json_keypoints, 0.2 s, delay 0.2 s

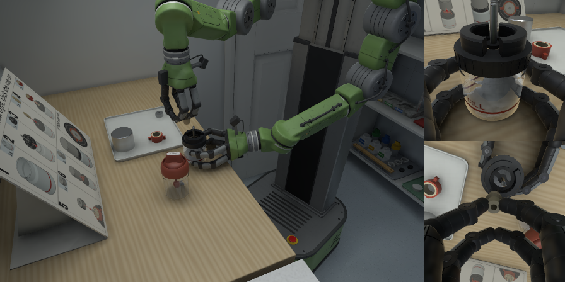R 544 -49 153, 0 -1 -100, -1 100 -1, 8, tips 19 -12 146, 18 12 145, -18 5 143, -18 -5 143. L 511 -37 30, 75 -64 -14, -65 -76 0, 57, tips 18 35 145, 18 -39 147, -18 -39 147, -18 35 145. Base. Camera 962 533 571, -55 -61 -58, -74 68 -1
{"right": {"points": [544.3, -47.4, 273.3, 544.6, -63.0, 153.5, 544.4, -34.7, 153.1], "thumb": [18.9, -12.3, 145.6], "index": [18.4, 11.9, 145.1], "middle": [-18.4, 5.4, 143.1], "ring": [-18.4, -5.3, 143.2]}, "left": {"points": [420.9, 40.2, 47.1, 486.4, -66.2, 30.2, 536.4, -7.4, 30.3], "thumb": [18.2, 34.6, 145.3], "index": [18.4, -38.6, 146.8], "middle": [-18.4, -39.0, 146.6], "ring": [-18.4, 35.2, 145.2]}, "base": [0.0, 0.0, 0.000]}

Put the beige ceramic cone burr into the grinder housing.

{"right": {"points": [544.9, -36.0, 271.6, 545.1, -46.6, 151.6, 544.1, -26.6, 151.5], "thumb": [17.9, -0.3, 140.6], "index": [18.4, -5.0, 138.2], "middle": [-18.4, -4.5, 138.1], "ring": [-18.4, 5.6, 138.2]}, "left": {"points": [420.9, 40.3, 46.4, 491.1, -60.5, 29.7, 531.6, -13.0, 29.7], "thumb": [18.2, 3.4, 135.1], "index": [18.4, 7.6, 128.9], "middle": [-18.4, 8.4, 128.5], "ring": [-18.4, -8.6, 128.2]}, "base": [0.0, 0.1, 0.000]}
